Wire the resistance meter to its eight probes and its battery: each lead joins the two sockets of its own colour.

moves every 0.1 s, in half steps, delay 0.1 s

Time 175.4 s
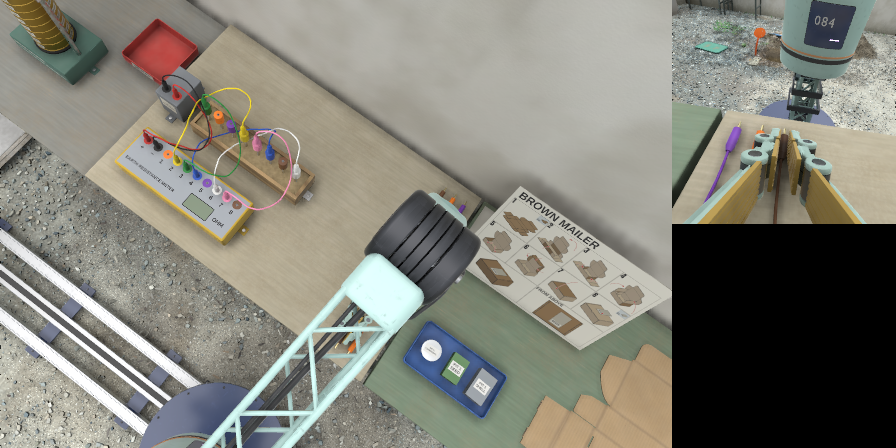C573 R539816267454557432417500556010e547659288

hold
R502472504
R503442508501500499500
R505408521508500494500
R502394532513502490500
R498388551517504486500
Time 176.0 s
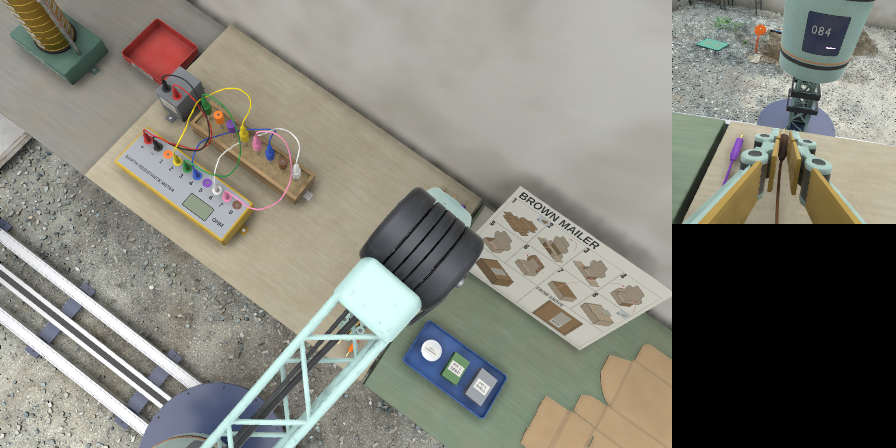C573 R539803270456561434417500556010e543649286

R497394564519506483500
R496400576522506480500
R495404581525506480500
R490406582529506478500
R490408585533506474500
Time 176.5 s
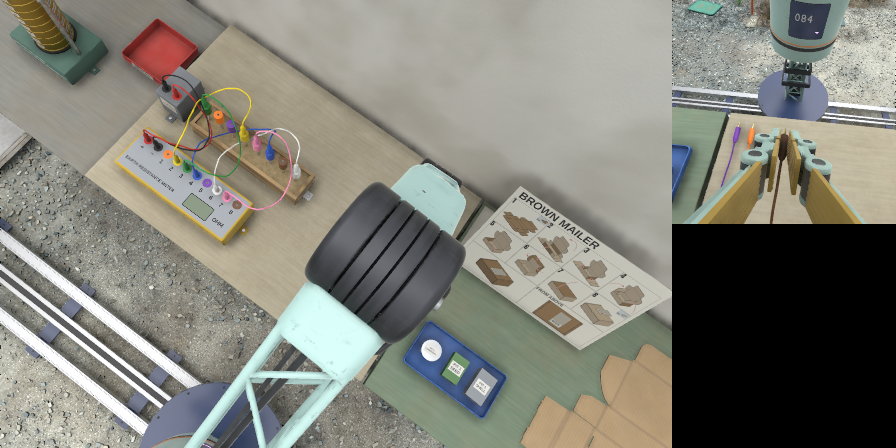C573 R538776288467580450420504560010e525616275

R486412589536506471500
R485418594536506471500
R484428598538508470500
R481438601538508470500
R478448604539506468500
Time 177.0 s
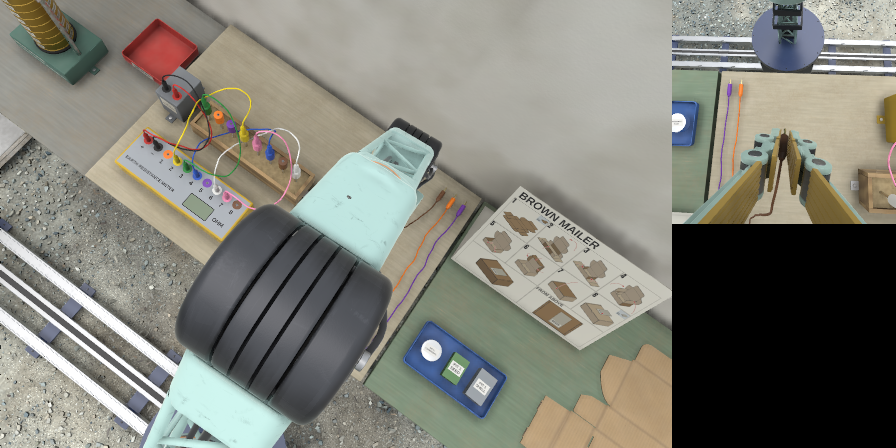C573 R535755312489597478425507566010e502591261

R477458605539506468500
R477470608540506469500
R475480609540506469500
R472488601535504472500
R469494590531502477500
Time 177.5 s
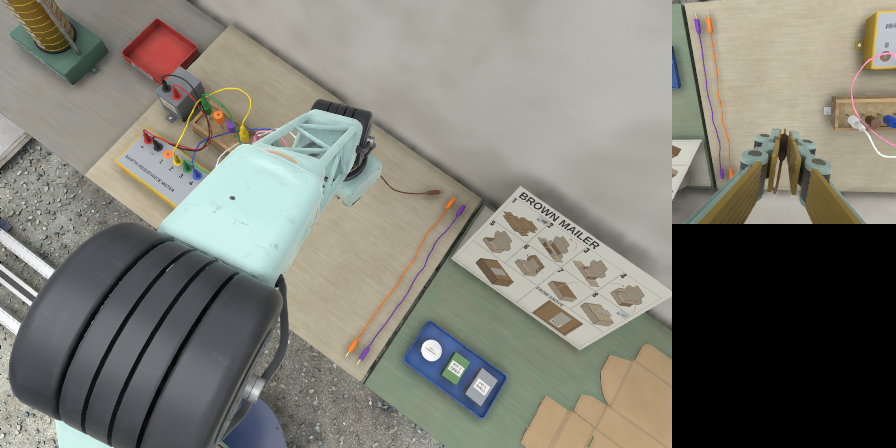C573 R529746339516598509431505572010e483580254

R469498581528502480500
R468504571522502483500
R465506563520502485500
R460510556517502486500
R453514546515502487500
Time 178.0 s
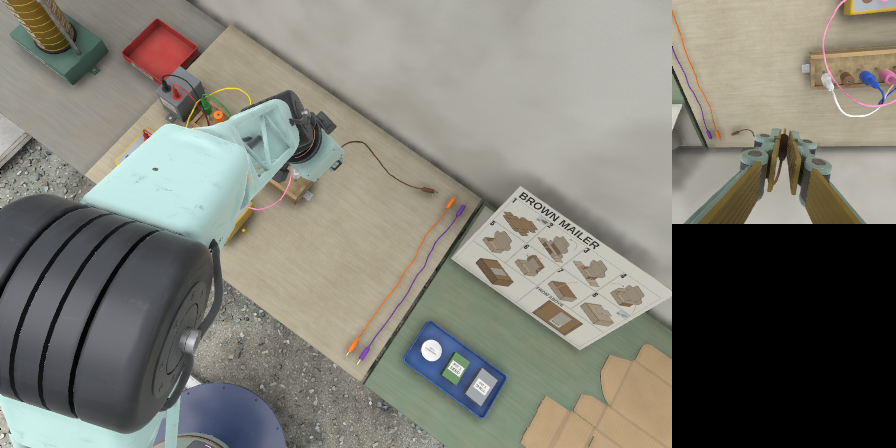C573 R521746358532591526433502574010e473581259

R447518541514502488500
R443524531513500490500
R438528521511500491500
R431536514513502493500
R422556514508502494500
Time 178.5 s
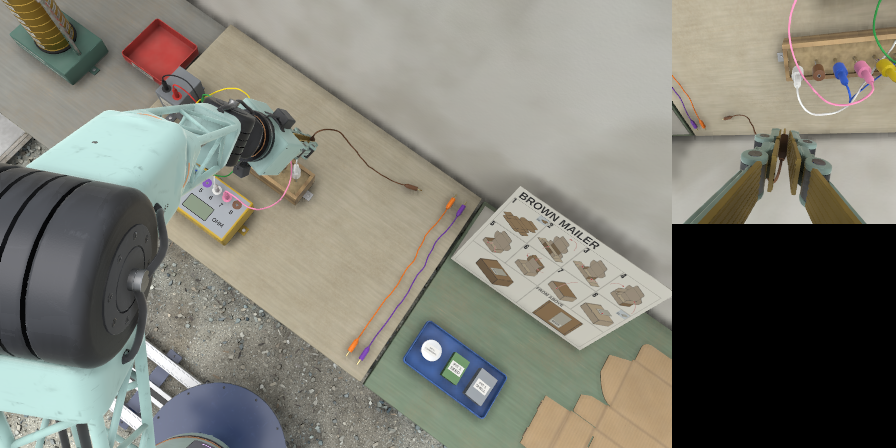C573 R506751367542584535434501575010e462584267

R424576513
R441592510
R463594504
R483580500
R494558497
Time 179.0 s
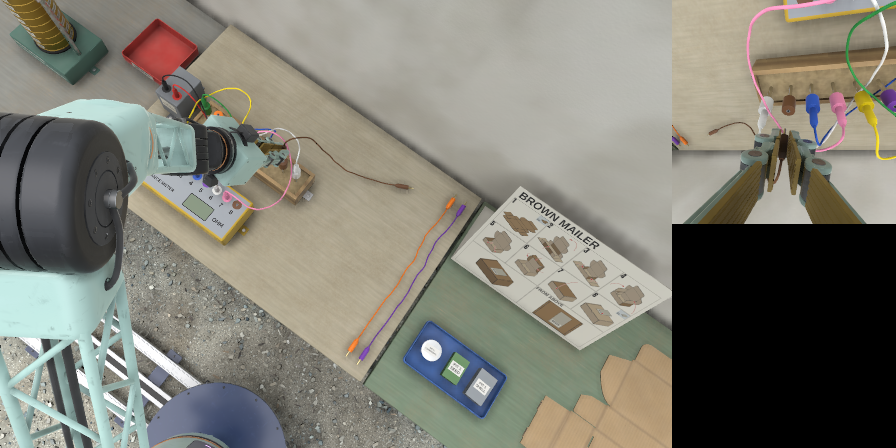C573 R491772369544582537435501576010e452596283

R500528497
hold
hold
hold
hold
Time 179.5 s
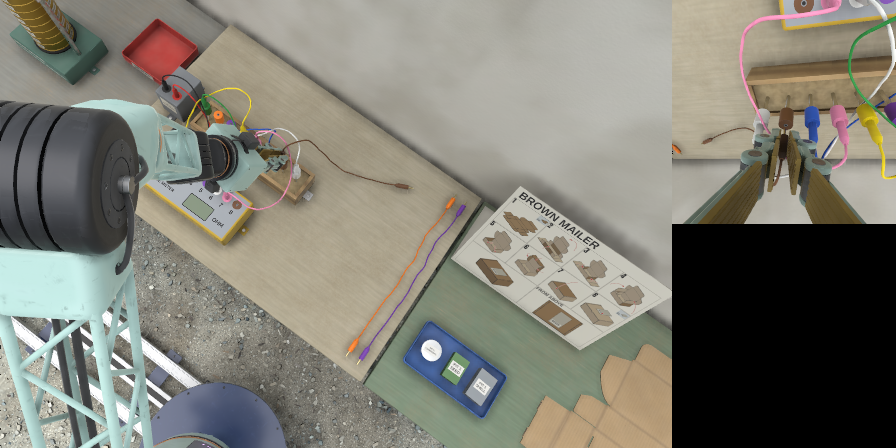C573 R491777369543582537435500576010e452601288

R499506501
R499512501
R499518501
R500520500
R500522500
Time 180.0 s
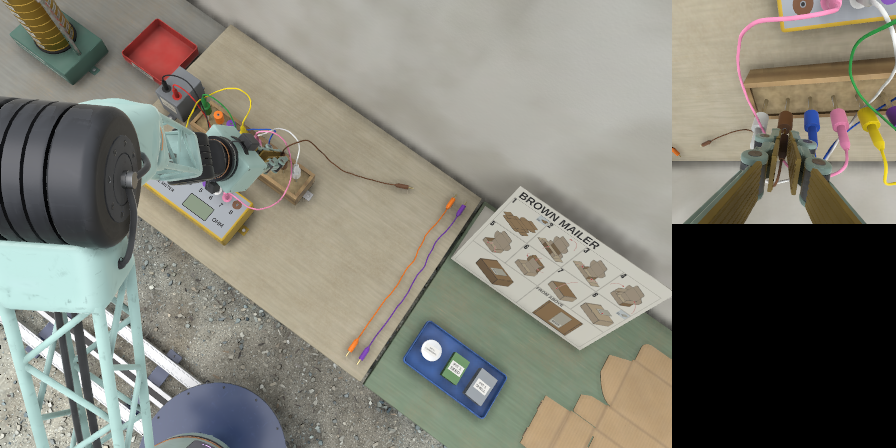C573 R491780369544582537435500576010e452602289

R500524500
R500526500
R500526500
R501526501
R500516500
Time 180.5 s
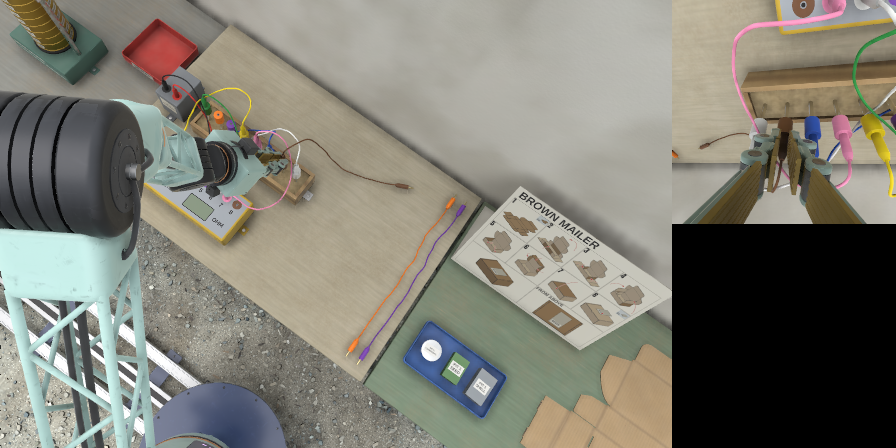C573 R491784369545581538435500576011e452606292

R500506500
R500496500
R500494500
hold
hold
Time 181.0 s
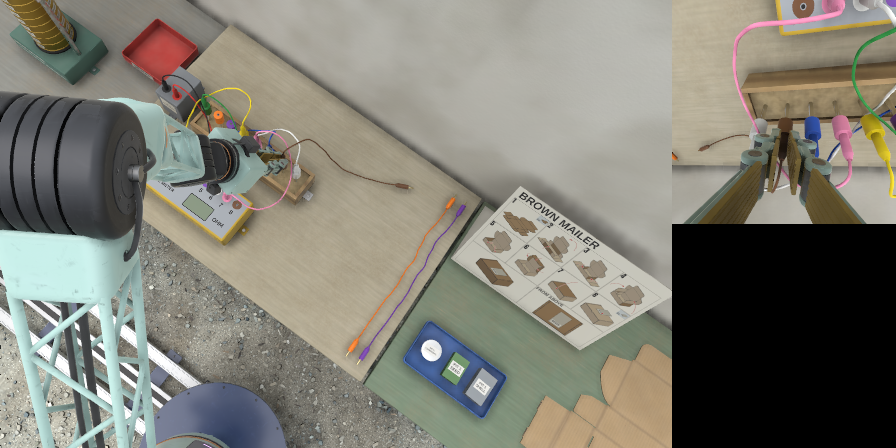C573 R491784369543583537435500576010e452605292

R499498501501500499510
R499500501500500500507
hold
R499498499
R494490494
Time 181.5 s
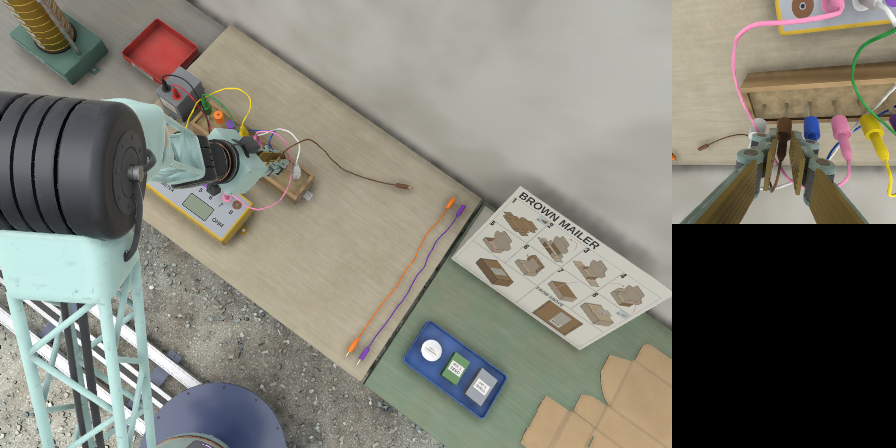C573 R491783369543582537435500576018e453605292

R488478489
R480460481
R475444474500500500506
R480426469500504500500
R495416470500506500500
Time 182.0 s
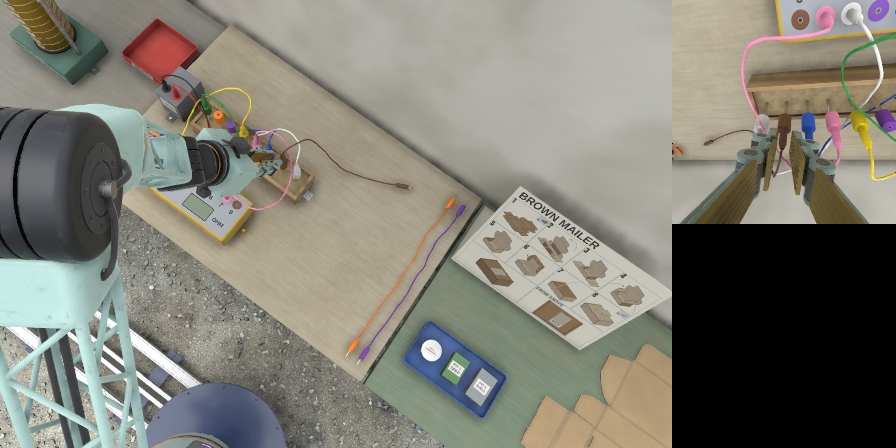C573 R487774365543582538434500575018e450598285

R528410477497512500500
R563412486497516500500
R593432498497520500500
R609452505500522500500
R619474515500524500500
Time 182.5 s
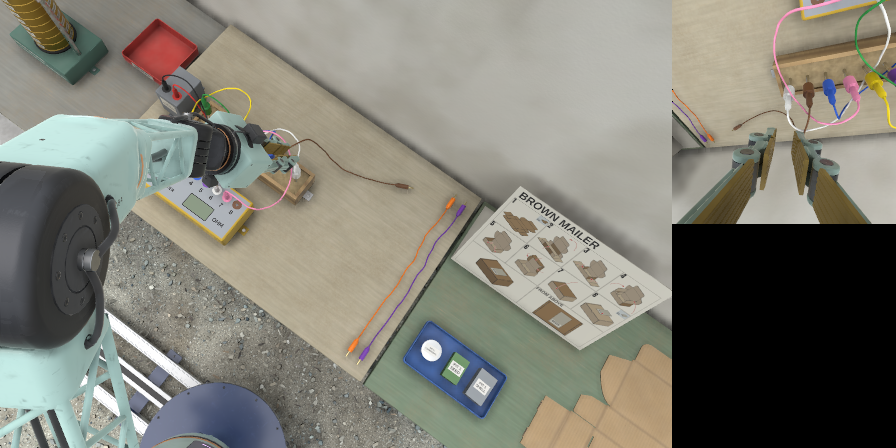C573 R500753361547582532444500583024e453585269

R621490519500526497500
R622504523500526497500
R621512524501526496500
R622516523501528496500
R619520526501528496500
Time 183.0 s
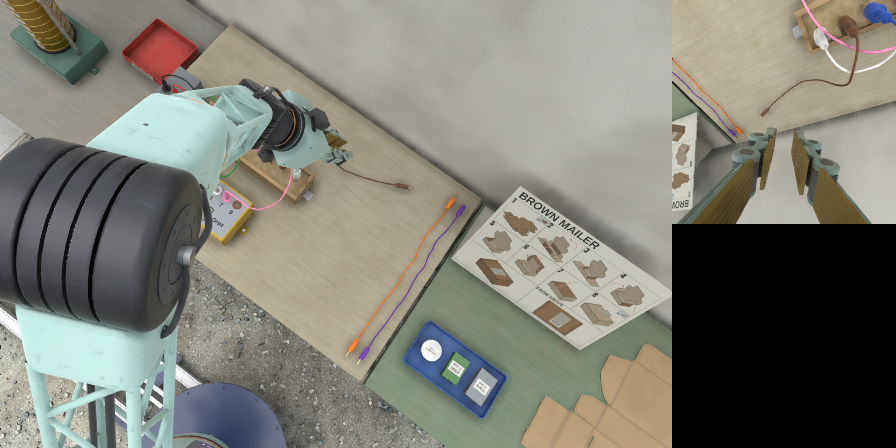C573 R531752365552583520464500593024e469590274

R618528524501528496500
R615540522501526496500
R608558518503526494500
R599572515503524494500
R585590510501524493500
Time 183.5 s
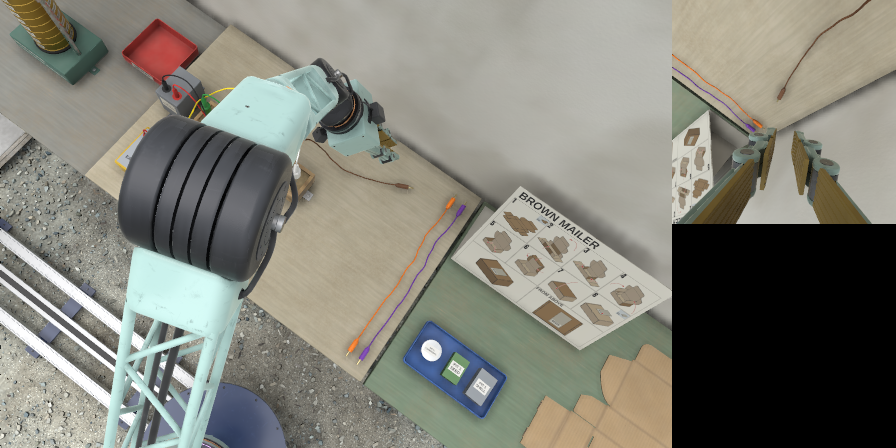C573 R560763370555583506488500599024e485605286

R569602506501522496500
R551614502503520494500
R538616498503516494500
R524616495501512496500
R515606493503508497500
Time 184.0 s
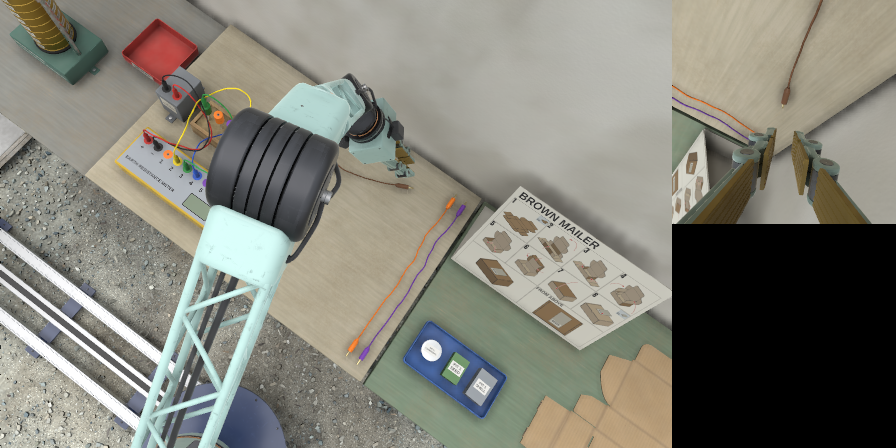C573 R574790371556583495507501600024e497629301

R510586493
R507566496
R503536497501498499500
hold
hold
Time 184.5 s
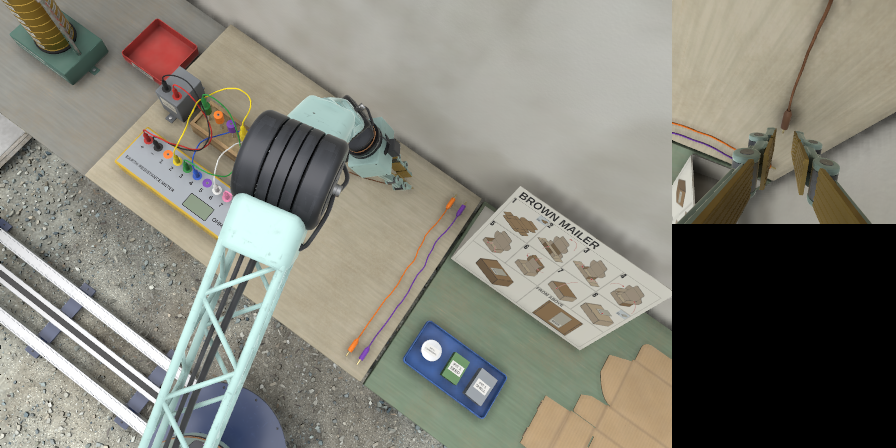C573 R577807369557582494509500600024e502643308

hold
R500516503500508500500
R499528501500514500500
R500540503500512500500
R500534500
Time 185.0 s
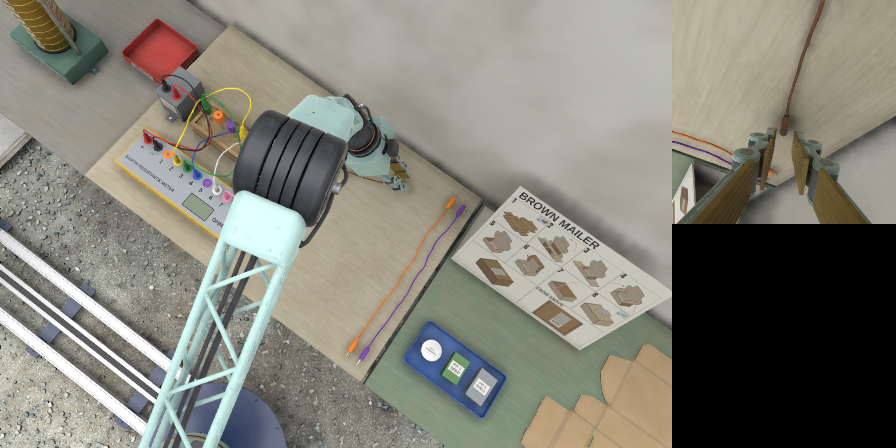C573 R576810370556582491515500599024e502646310

R500526500
R499516499
R500508500
hold
R500500500
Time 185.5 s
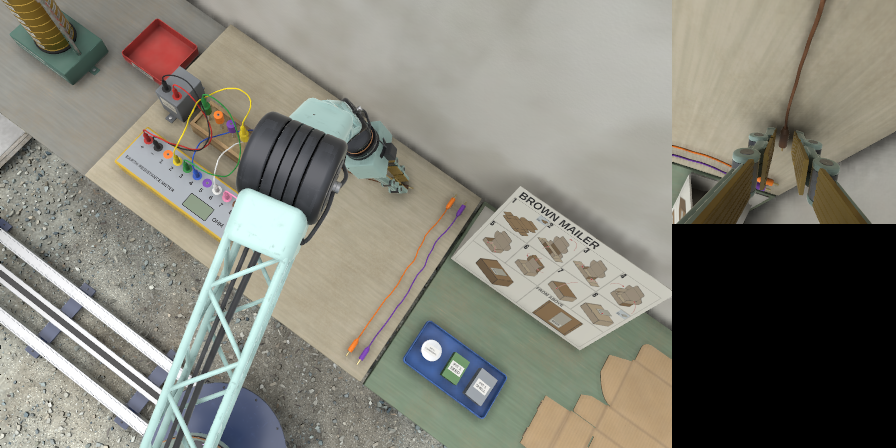C573 R576815370557582491516500599024e502651312

R500498500500500500476
hold
hold
hold
hold
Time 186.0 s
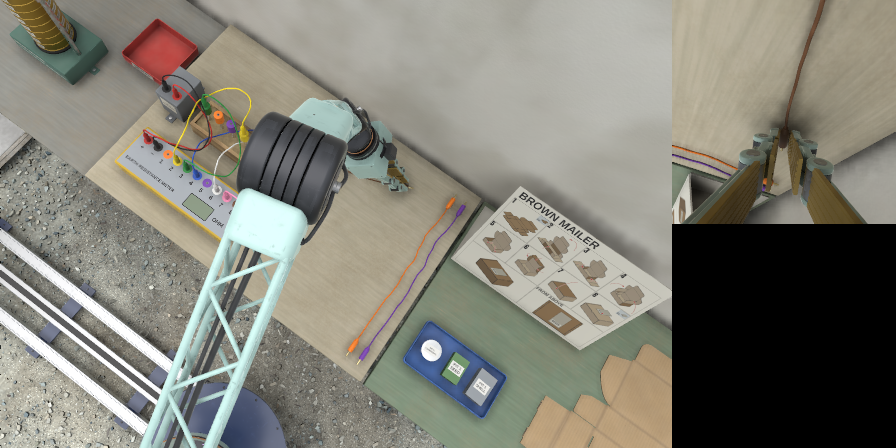C573 R576815370557582491516500599012e502651312

hold
hold
hold
R499472499
R496440496497498500500
R490408493489490497500
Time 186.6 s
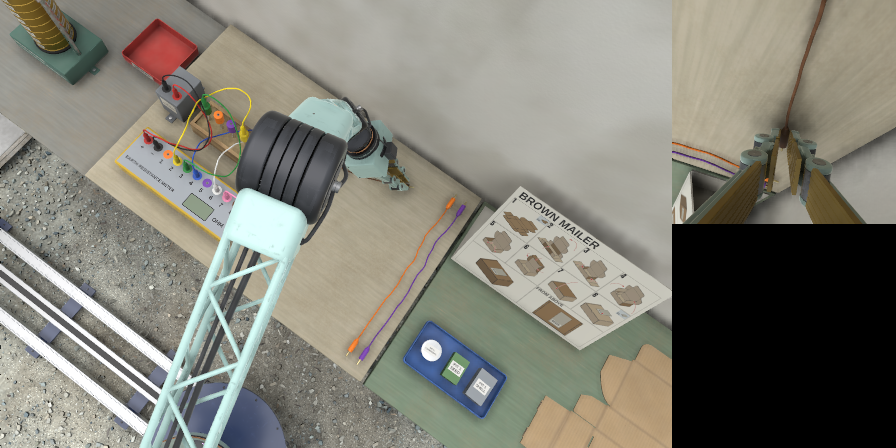C573 R576812370557582491516500599011e502650311

R484398493477480495500
R476388493466472489500
R469382495459466488500
R462382497452460484500
R457384495447456483500
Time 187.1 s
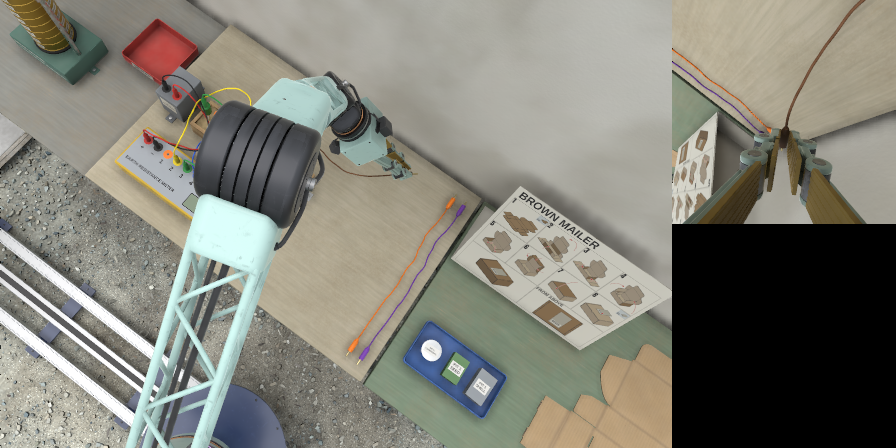C573 R571784368564576487492523597011e493633305

R442392491444452480500
R426400485442450480500
R409416482440448479500
R399430478437446479500
R392446474436446477500
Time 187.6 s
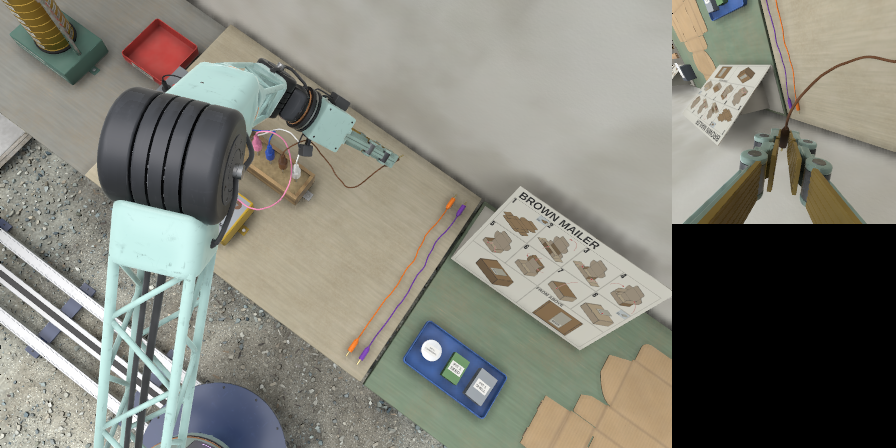C573 R553759365580558489460567563011e473619301

R391456473434444479500
R392468471436446480500
R393474470436446480500
R393478470436446480500
R393482470436444480500
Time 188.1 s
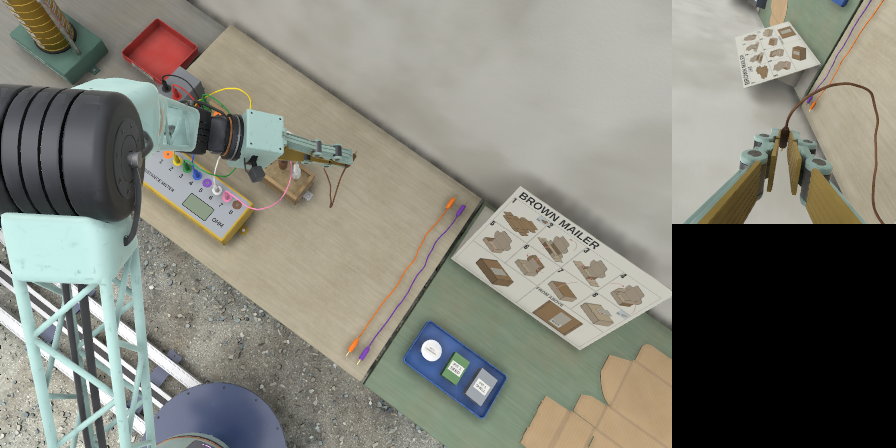C573 R525749358591541507459591494011e450611297

R395484468437444481500
R396490464437446481500
R396496461437446481500
R395500460437446481500
R394506457437446484500
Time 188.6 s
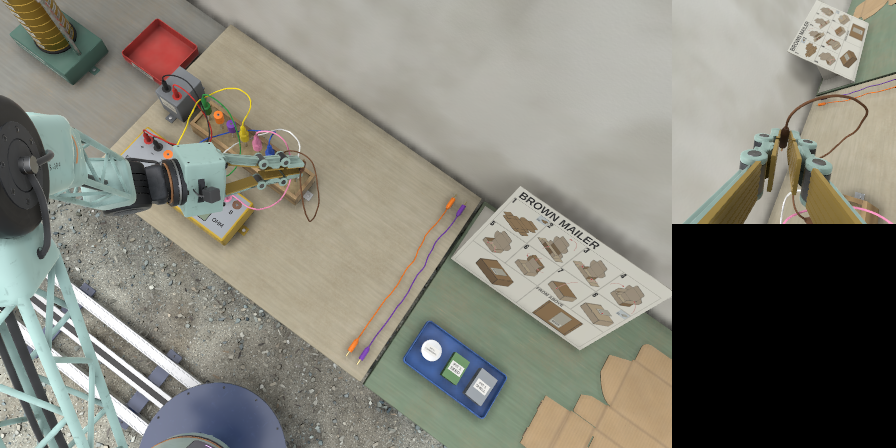C573 R498746349587536533494575434011e431603289

R394514454437446484500
R397524451440448484500
R400536451445450486500
R404552455447454488500
R412568462452458490500
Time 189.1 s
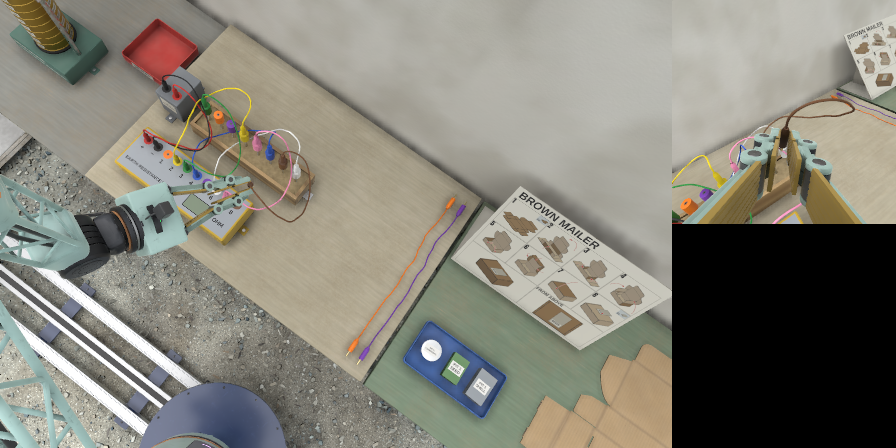C573 R471752338573545551540531414011e416596279

R427590475456462491500
R446608487462468491500
R466618498472478495500
R482622507484486499500
R499612518492494503500
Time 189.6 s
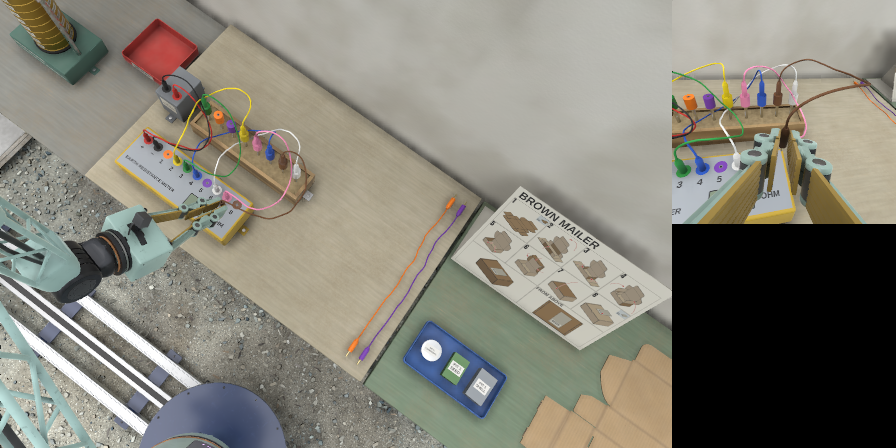C573 R457777333564555553564501423011e403609288

R512596531
R523562539
R529530545500498503500
R522506532
R509500514
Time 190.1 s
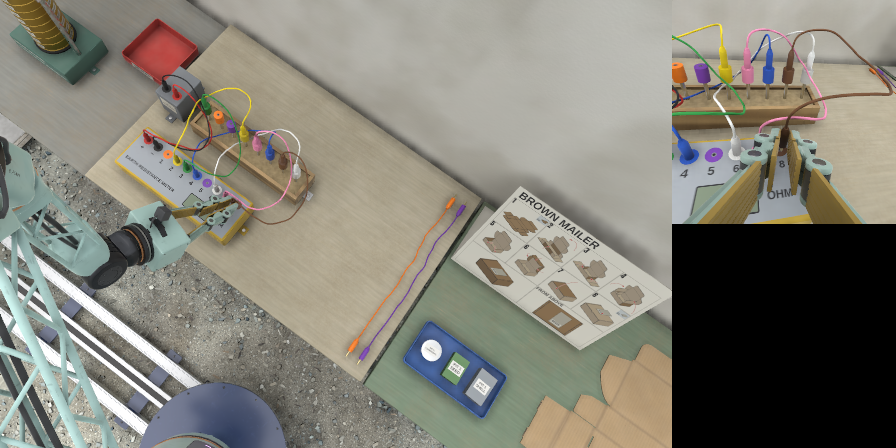C573 R461794342563557553565499424011e405628304

hold
hold
hold
hold
hold
R500506500
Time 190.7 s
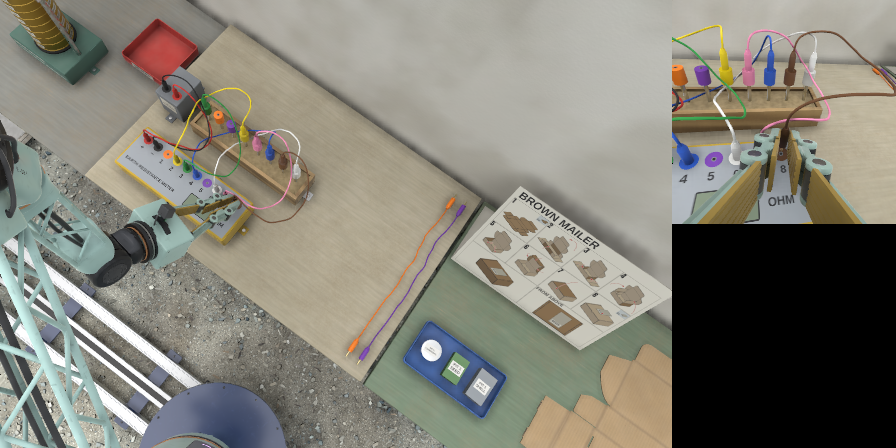C573 R462794343562557554565500424011e408628304

R500514500
R500520500
R500522500
R500522500
R500524500
